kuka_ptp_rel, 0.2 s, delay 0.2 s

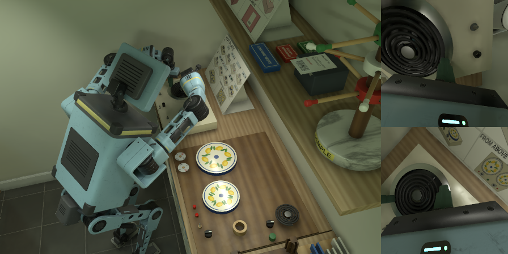R joints 142 2 -109 66 -87 52 40, 686 70 101, 49 28 -83, 47 -88 -2, 0. L joints 134 33 -93 77 -83 94 -108, 616 221 82, -1 0 -100, -48 88 1, 0. Torso joints 286. Base. Camera -410 -1169 1420, 45 55 -70, 73 -68 -6

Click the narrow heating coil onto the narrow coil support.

R: PTP_REL {A1 3.56, A2 7.01, A3 -2.86, A4 8.75, A5 -0.31, A6 0.84, A7 6.12}
L: PTP_REL {A1 0.39, A2 0.08, A3 0.19, A4 -0.02, A5 0.19, A6 0.36, A7 -0.06}
SET_torso({t1 -1.6})
